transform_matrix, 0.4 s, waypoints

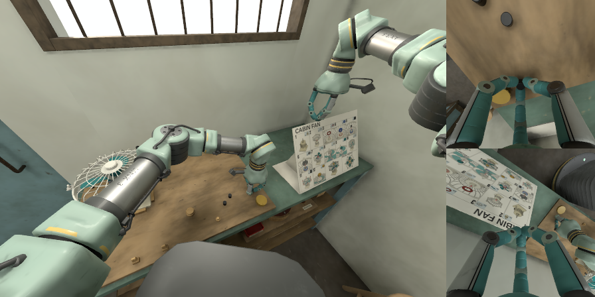R 641 -265 334, 0 0 -100, -50 86 0, 0, tips 0 -7 146, 7 5 147, -6 5 147. L 504 -63 42, 0 0 -100, 78 63 0, 9, tips 0 13 146, 11 -6 145, -10 -6 145. Base. Camera 112 9 592, 76 10 -64, 13 -99 0
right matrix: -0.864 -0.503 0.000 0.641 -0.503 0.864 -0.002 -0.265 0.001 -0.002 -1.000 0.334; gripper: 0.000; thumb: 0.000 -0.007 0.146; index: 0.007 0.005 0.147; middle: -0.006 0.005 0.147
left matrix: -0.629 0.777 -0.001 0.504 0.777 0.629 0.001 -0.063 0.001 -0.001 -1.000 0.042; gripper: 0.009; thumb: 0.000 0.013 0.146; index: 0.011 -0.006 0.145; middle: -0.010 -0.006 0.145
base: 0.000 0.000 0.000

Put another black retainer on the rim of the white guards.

right matrix: -0.864 -0.503 0.001 0.640 -0.503 0.864 -0.004 -0.264 0.002 -0.004 -1.000 0.335; thumb: 0.000 -0.004 0.145; index: 0.001 0.002 0.145; middle: -0.002 0.003 0.145
left matrix: -0.242 0.970 0.004 0.497 0.970 0.242 -0.001 0.038 -0.002 0.003 -1.000 0.112; gripper: 0.000; thumb: 0.000 0.002 0.140; index: -0.002 0.001 0.137; middle: 0.004 0.002 0.136
base: 0.000 0.000 -0.001
